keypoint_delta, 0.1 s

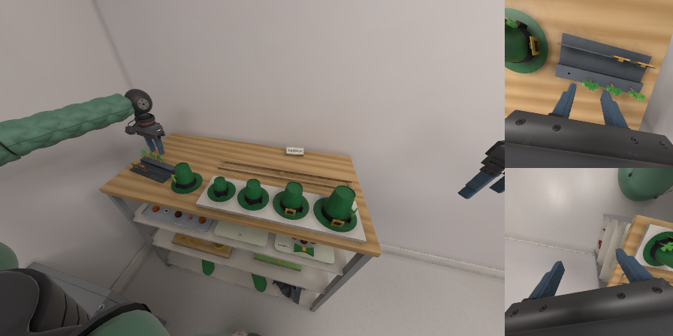R 561 302 280, 0 100 0, -98 0 -19, 89. L -425 417 627, -2 100 -4, -91 0 40, 43. Base. Head 14 39. Camera 519, 0 64 77, 100 0 0

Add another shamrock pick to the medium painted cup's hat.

R500500500500500500500500500 L500500500500501501500500500 B500500500 E501500
